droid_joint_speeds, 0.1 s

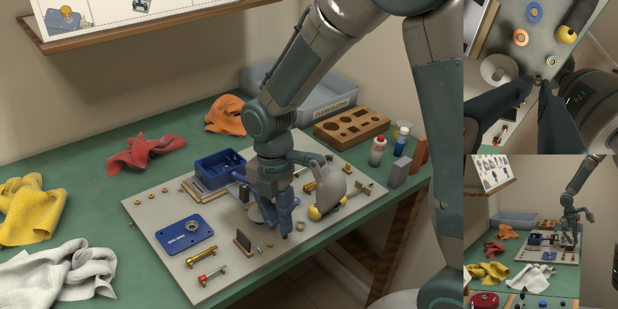R joints 6 23 126 -4 43 -102, 394 -48 53, -23 -3 -97, -96 -17 23, 15. Torso joints 113. Base. Camera 13 436 695, 59 -53 -60, -66 -75 0

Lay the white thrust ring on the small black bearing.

[-0.05, 0.12, -0.60, -0.20, 0.42, -0.55, 0.85, 0.000, 0.000, 0.000, 0.00]
